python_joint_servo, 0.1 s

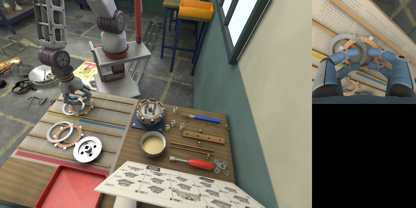R joints 41 29 124 6 28 -136, 629 -280 34, 1 6 -100, 1 100 6, 16, tips 19 -16 130, 18 16 131, -18 16 131, -18 -16 130. Torso joints 391. Camera 1223 -175 626, -56 31 -77, 43 90 5
arm.servo_j([0.718, 0.507, 2.167, 0.109, 0.496, -2.380])
arm.gripper.move(0.016)
arm.move_thumb(0.019, -0.016, 0.130)
arm.move_index(0.018, 0.016, 0.131)
arm.move_middle(-0.018, 0.016, 0.131)
arm.move_ring(-0.018, -0.016, 0.130)
torso.move(0.391)

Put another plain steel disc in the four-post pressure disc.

arm.servo_j([0.716, 0.520, 2.167, 0.112, 0.482, -2.380])
arm.move_index(0.018, 0.016, 0.130)
